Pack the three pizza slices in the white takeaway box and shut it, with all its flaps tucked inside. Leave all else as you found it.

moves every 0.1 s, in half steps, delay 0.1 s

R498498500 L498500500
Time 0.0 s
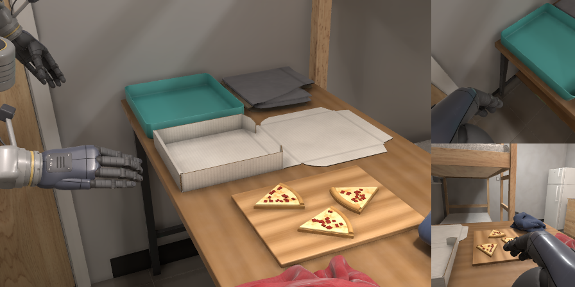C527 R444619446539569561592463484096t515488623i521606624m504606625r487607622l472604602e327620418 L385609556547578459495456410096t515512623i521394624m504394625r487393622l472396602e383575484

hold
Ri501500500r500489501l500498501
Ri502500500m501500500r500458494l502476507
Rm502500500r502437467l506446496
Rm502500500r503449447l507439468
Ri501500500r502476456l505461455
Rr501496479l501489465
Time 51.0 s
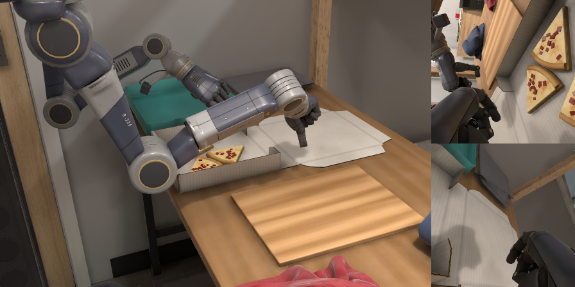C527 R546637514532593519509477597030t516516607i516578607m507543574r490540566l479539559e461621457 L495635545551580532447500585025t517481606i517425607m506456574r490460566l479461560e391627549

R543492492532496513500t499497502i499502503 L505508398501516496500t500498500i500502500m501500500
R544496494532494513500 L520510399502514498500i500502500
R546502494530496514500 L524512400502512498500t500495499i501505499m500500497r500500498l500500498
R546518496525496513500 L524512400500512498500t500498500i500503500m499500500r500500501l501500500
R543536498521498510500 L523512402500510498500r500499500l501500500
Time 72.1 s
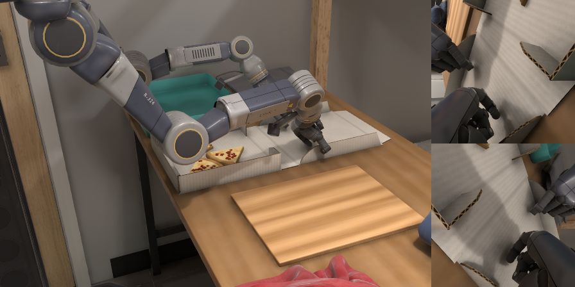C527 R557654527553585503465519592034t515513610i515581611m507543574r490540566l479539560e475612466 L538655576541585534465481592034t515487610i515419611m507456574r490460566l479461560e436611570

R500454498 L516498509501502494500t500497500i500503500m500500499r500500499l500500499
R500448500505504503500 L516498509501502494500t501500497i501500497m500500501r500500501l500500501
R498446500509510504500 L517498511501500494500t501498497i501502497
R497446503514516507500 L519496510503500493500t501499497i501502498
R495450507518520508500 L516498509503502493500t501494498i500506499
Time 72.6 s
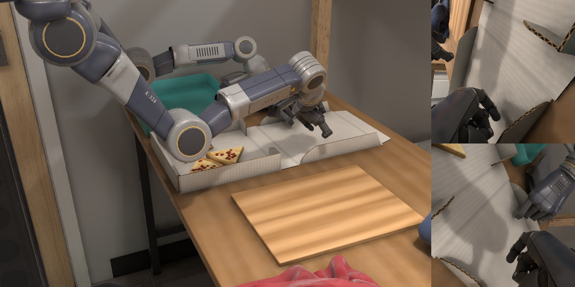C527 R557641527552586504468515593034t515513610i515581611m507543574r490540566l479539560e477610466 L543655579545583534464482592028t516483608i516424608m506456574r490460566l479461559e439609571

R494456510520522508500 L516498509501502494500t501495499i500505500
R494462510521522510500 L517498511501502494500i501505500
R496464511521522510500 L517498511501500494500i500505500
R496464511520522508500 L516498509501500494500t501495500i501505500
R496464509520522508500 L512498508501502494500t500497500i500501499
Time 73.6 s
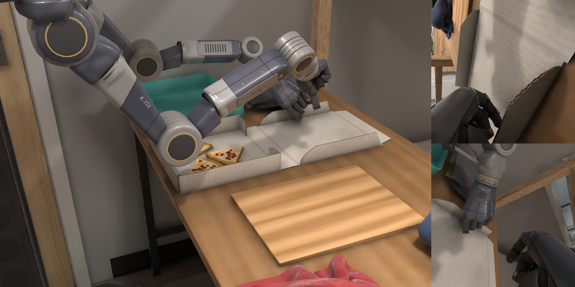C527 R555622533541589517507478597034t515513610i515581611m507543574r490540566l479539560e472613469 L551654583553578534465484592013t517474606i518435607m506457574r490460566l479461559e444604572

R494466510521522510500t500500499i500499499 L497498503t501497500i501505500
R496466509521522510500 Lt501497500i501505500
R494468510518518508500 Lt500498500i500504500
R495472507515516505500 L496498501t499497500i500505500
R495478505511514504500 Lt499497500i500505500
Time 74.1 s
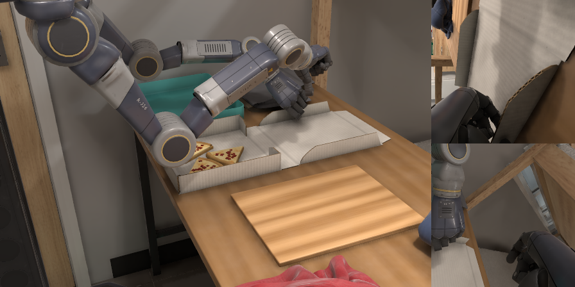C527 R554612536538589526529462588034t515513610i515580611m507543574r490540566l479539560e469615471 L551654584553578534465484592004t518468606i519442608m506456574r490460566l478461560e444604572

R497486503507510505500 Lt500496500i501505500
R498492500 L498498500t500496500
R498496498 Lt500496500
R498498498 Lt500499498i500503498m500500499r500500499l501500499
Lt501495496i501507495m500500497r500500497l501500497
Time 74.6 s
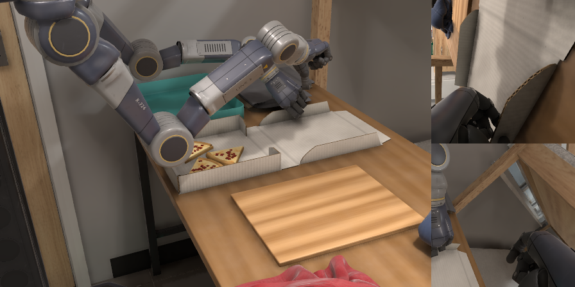C527 R553608537537588530538456582034t515513610i515580610m507543574r490540566l479539560e468615471 L551654584553578534465484592000t517463607i519448609m506456574r490460566l478461560e444604572

R498498502502502500500 L498496498502500498500t501491494i502511493
R500494510504506501500 L495484497506500488500i502510494m500500497r500500497l501500497
R503490522509508504500 L489470496508500480500t501490495i502510494m500500497r500500497l501500497
R506484536513514505500 L487462495508500473500m500500497r500500497
R508482545518518506500 L486458493510500471500t501489495m500500497r500500497l500500498
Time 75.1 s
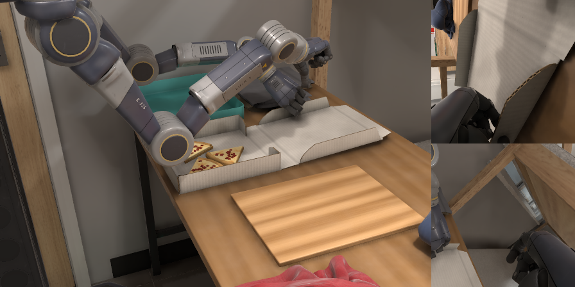C527 R554607540537587532541454579034t515513610i515580610m507543574r490540566l479539560e468615473 L550651584559573536464484592000t518463606i520449608m507456570r490460562l479461556e439608571

R508478554520522508500 L484458493512500471500m500500497r500500497l500500498
R511476555521524510500 L482460492512500473500
R511476557521522510500 L480462492510500473500i502510493m500500497r500499497l500499498
R511476557522522507500 L477464491510500471500
R509478557522524507500e489478550 L477466491512500471500m500500497
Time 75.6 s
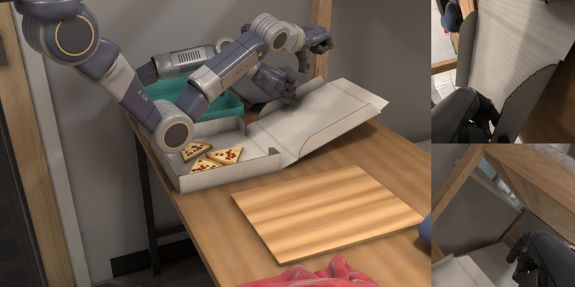C527 R557602554537584540559446560034t515513609i515580610m507543574r490540566l479539560e467611481 L547640582575551542460485590000t517463606i519449608m507456566r491460558l479460553e426618567

R511478555520524508500 L475466489512500471500
R510478551520522508500 L473466490510500471500m500499498r499499499l500499499
R508482543518520506500 L471468488510500473500
R506486534513516505500 L473472488511498475500
R503488524509510504500 L477476489509498477500r500498499
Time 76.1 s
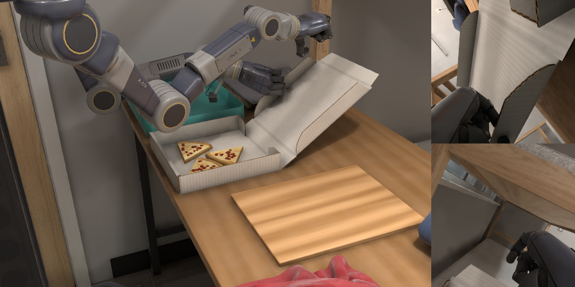C527 R560596569540579547573442535034t515513609i515580610m507543574r490540566l479539560e464605493 L540630580586525546456487589000t517463606i519449608m507455563r490459556l478459551e413624561

R500492510 L486486493505500487500
R498496502502502500500
L500498498502500498500
hold
L498498498
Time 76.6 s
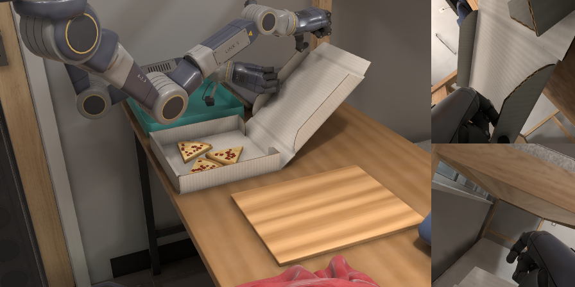C527 R561595573541577549576442529034t515513609i515580610m507543574r490540566l479539560e464602497 L537626579587513547454488588000t517463606i519449608m507455563r490457556l478459551e408625558

hold
hold
R499498496
R499498494
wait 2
R498498498
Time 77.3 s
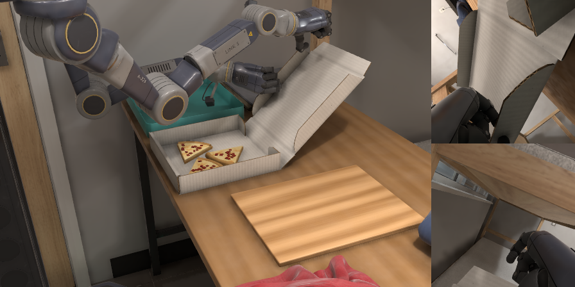C527 R561595573541577549576442529034t515513609i515580610m507543574r490540566l479539560e464603496 L537626579587513547454488588000t517463606i519449608m507455563r490457556l478459551e408625558

hold
R507506505497500505500
R524518515492498512500
R536528521490498521500
R537532518488500529500
R531534509488500529500
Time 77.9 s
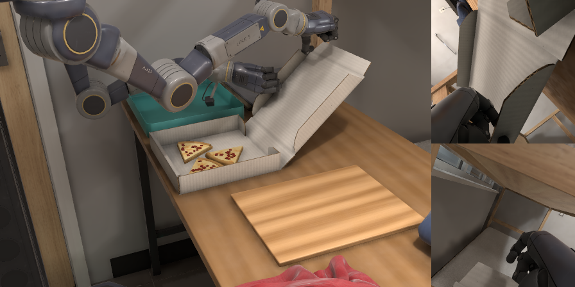C527 R566600576531584544582453533034t515513609i515580610m507543574r490540566l479539560e469596499 L537626579587513547454488588000t517463606i519449608m507455563r490457556l478459551e408625558

R517534504491500523500
R500534498496500509500
R484530491503500493500
R477524489508500480500
R482512492512500471500
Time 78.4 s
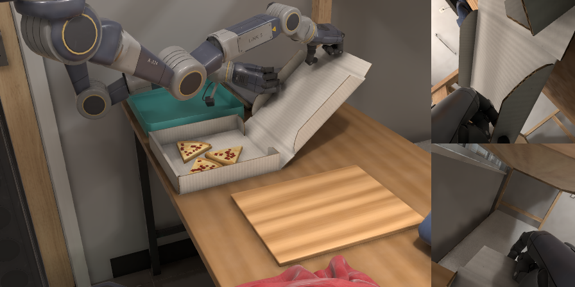C527 R568609577523588541586462534035t515513609i515582611m507543575r490540566l479539560e474590500 L537627579587513547455488588000t517463606i519449608m507455563r490457556l478459551e408626558

R487506495513498466500
R487504497513498466500m499500499
R487502495513500466500i501494499
R484502493514500464500t500500501i501493499
R478504493515498466500i501492499
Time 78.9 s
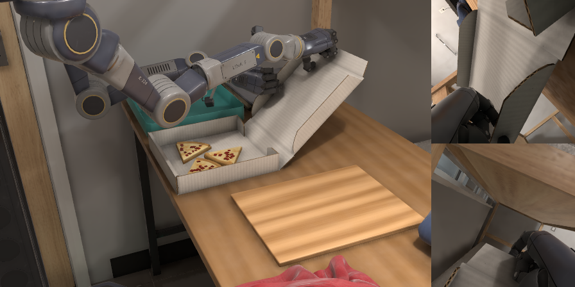C527 R566609576545574550572437529036t516514609i514585611m506544574r490540566l479539560e465603495 L537627579587513547455488588000t517463606i519449608m507455563r490457556l478459551e408626558

R471506490511498469500i501491498
R466512487t500498501m501500500
R464514486500500500500i502489498
R466516487494500512500
R473516490493500516500i502487497
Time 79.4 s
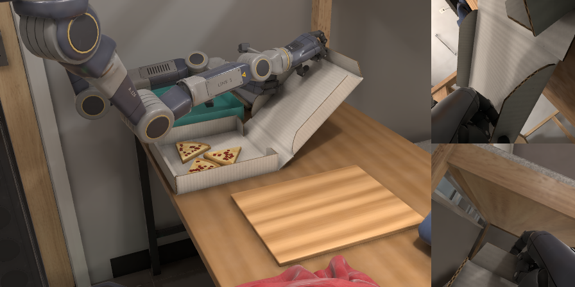C527 R560609573556562555560424525036t516513610i514586611m506543573r490540566l479539560e456611491 L537627579587513547455488588000t517463606i519449608m507455563r490457556l478459551e408626558

R482514494495500513500t499500500i502486497m500501502
R489508496495500507500i502486497
Ri502487497
hold
hold
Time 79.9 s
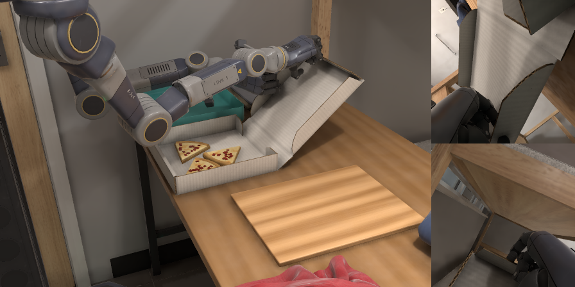C527 R557611572552568552565429527033t515513610i515579610m506544575r490540566l479539560e455612490 L537627579587513547455488588000t518463606i519449608m507455563r490457556l478459551e408626558

hold
R498502498i501493498
R507500503503498495500i501494498
R515498505506498490500i501495499
R522496507503500495500i501497499
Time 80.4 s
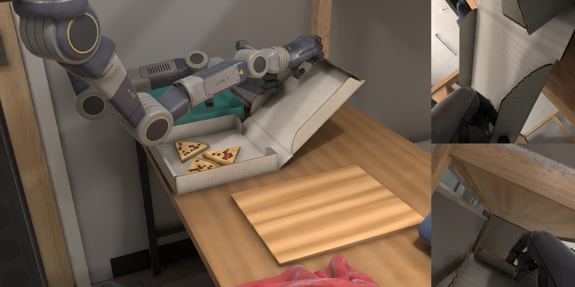C527 R559611573553566553564427526032t515513610i516576609m506544575r490540566l479539560e455612490 L537627579587513547454488588000t517463606i519449608m507455563r490457556l478459551e408626558

R522494507499500504500i500498500
R520484506495500515500i500499500m500500499
R515480505493500522500i500501500
R511476504492500520500i500502500
R504474499495500513500i500503500
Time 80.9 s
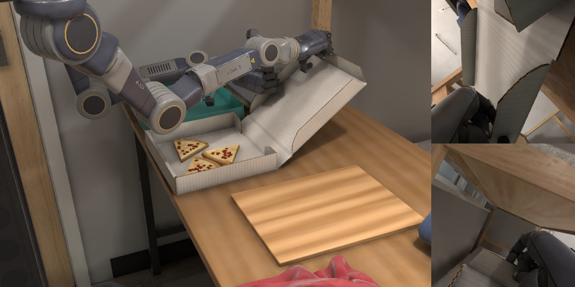C527 R564608575546573551571436529031t515513610i516576610m506544574r490540566l479539560e462607493 L537626579587513547454488588000t517463606i519449608m507455563r490457556l478459551e408625558

R486464493497500507500i499503501
R469454482t500499501i499504502
R466454461503498503500
R475460436504498507500t501498503i500504503
R494476411507496513500t500498503
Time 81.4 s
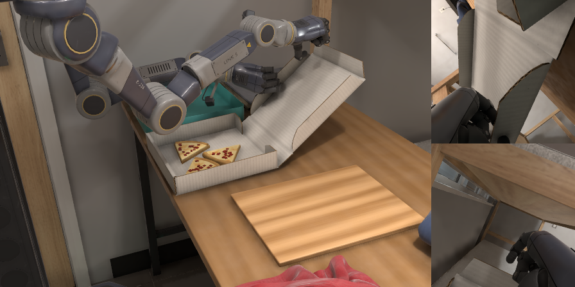C527 R559598569541576551575440530035t515512611i515581612m506544574r490540566l479539560e462607492 L537626579587513547454488588000t517463606i519449608m507455563r490457556l478459551e408625558

R507492396509494514500t500497504i500503505
R515502388510494516500
R515502388510494516500t500498503i500503505
R516500390510492516500t500499503
R514500390508492517500t500498503i500503504
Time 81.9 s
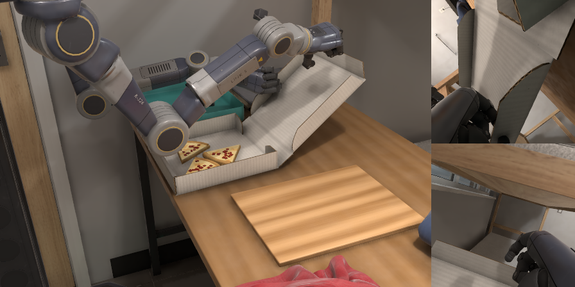C527 R561597541527576559581449529041t515508616i515586618m506544574r490540566l479539560e465613480 L537626579587513547454488588000t517463606i519449608m507455563r490457556l478459551e408625558

R516502390508494517500t500498504
R516502392510494516500t500497504i500502504
R516506392510494516500t501498505i500502504
R516516398510494518500t501498503i500503503
R515542425511492522500t501497503
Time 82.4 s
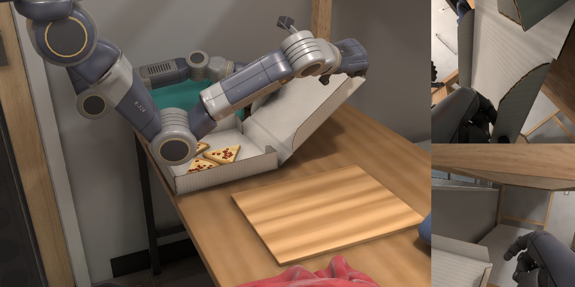C527 R565598512512574566586459530048t515505623i515590624m506544574r490540566l479539560e471613470 L537626579587513547454488588000t517463606i519449608m507455563r490457556l478459551e408625558

R516566455514490524500t501496501i500503500
R513580487513492520500t500497501
R510584510510494518500t499497500i500502500
R509586521508494519500
R509584522508494517500t499498500i500502501
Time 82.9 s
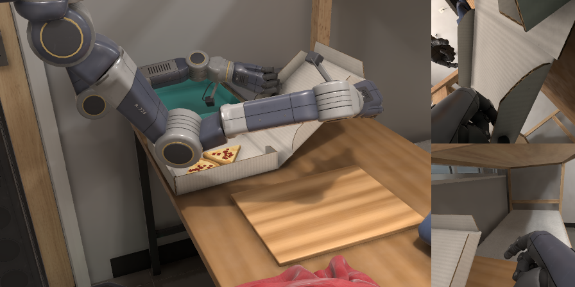C527 R569618506492566574591473533054t515500624i515594625m506544574r490540566l479539560e475612466 L537626579587513547454488588000t517463606i519449608m507455563r490457556l478459551e408625558

R509584522510494516500
R509582522509496514500t500498500i500502500
R506572519507496513500
R503556514505496511500
R500530508
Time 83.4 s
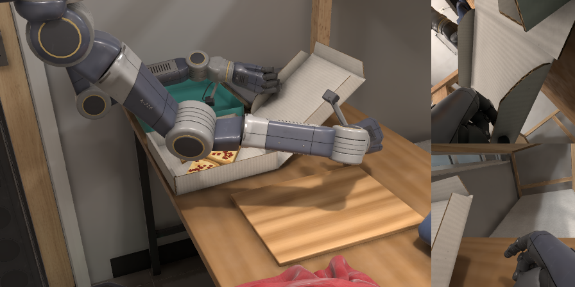C527 R571639512479558579592484536058t515497624i515596625m506544574r490540566l479539560e481607464 L537626579587513547454488588000t517463606i519449608m507455563r490457556l478459551e408625558

hold
hold
hold
R498498500
hold
R492496510
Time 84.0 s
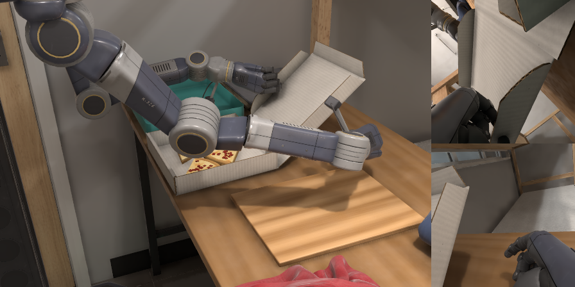C527 R571642513478557579592485537058t515497624i515597625m506544574r490540566l479539560e483605464 L537626579587513547454488588000t517463606i519449608m507455563r490457556l478459551e408625558

R484494530
R478494546500500502500
R475492553
R475492551
R476492549
